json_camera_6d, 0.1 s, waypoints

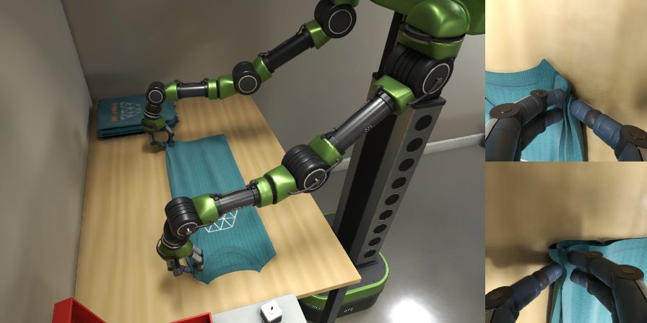R -321 -74 1443, 30 67 68, 87 -49 11, 5, tips 0 -12 143, 12 10 146, -12 10 146. L -145 307 986, 30 67 68, -94 32 10, 6, tips 0 14 143, 12 -9 146, -12 -10 146. Base. Camera 1716, 1 -77 -64
{"right": {"position": [-0.321, -0.074, 1.443], "rotation": [-0.404, -0.553, 0.729, 0.865, -0.490, 0.108], "gripper": 0.005, "thumb": [0.000, -0.012, 0.143], "index": [0.012, 0.010, 0.146], "middle": [-0.012, 0.010, 0.146]}, "left": {"position": [-0.145, 0.307, 0.986], "rotation": [0.152, 0.667, -0.729, -0.943, 0.319, 0.096], "gripper": 0.006, "thumb": [0.000, 0.014, 0.143], "index": [0.012, -0.009, 0.146], "middle": [-0.012, -0.010, 0.146]}, "base": [0.000, 0.000, 0.000]}

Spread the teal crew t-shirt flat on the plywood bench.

{"right": {"position": [-0.322, -0.076, 1.442], "rotation": [-0.404, -0.556, 0.726, 0.868, -0.484, 0.112], "gripper": 0.064, "thumb": [0.000, -0.042, 0.145], "index": [0.012, 0.039, 0.146], "middle": [-0.012, 0.040, 0.146]}, "left": {"position": [-0.146, 0.305, 0.984], "rotation": [0.152, 0.666, -0.730, -0.946, 0.311, 0.087], "gripper": 0.063, "thumb": [0.000, 0.041, 0.145], "index": [0.012, -0.040, 0.146], "middle": [-0.012, -0.040, 0.146]}, "base": [0.000, 0.000, 0.000]}
